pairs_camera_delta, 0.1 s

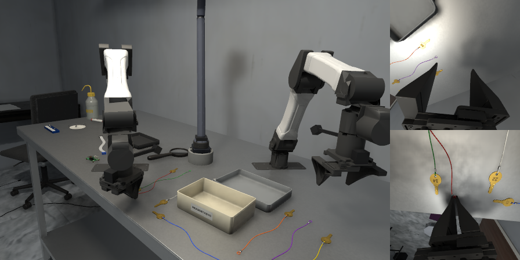R -173 185 770, -3 95 32, 88 17 -44, 7. L 360 132 697, -1 96 26, 100 0 4, 75. Camera 407, 3 -96 -27

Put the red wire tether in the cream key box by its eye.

R: position x=+9 y=-26 z=-2 rotation rx=+0.2 ry=-2.6 rz=-0.2 grip=-7
